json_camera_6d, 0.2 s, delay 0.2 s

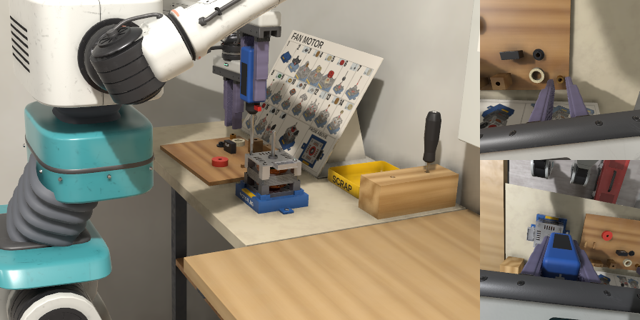R 26 -136 1529, -2 95 31, -44 -29 85, 42. L -17 -95 1948, -2 95 32, -57 -27 77, 23. Base. Camera 575, 2 -95 -31
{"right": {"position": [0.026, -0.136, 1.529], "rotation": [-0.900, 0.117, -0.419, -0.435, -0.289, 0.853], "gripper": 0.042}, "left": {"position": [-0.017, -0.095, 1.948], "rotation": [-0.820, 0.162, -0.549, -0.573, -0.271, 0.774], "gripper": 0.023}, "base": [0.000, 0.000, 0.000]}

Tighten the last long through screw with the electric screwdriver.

{"right": {"position": [0.027, -0.154, 1.523], "rotation": [-0.895, 0.121, -0.429, -0.446, -0.288, 0.848], "gripper": 0.028}, "left": {"position": [-0.017, -0.095, 1.948], "rotation": [-0.820, 0.163, -0.549, -0.573, -0.271, 0.774], "gripper": 0.023}, "base": [0.000, 0.000, 0.000]}
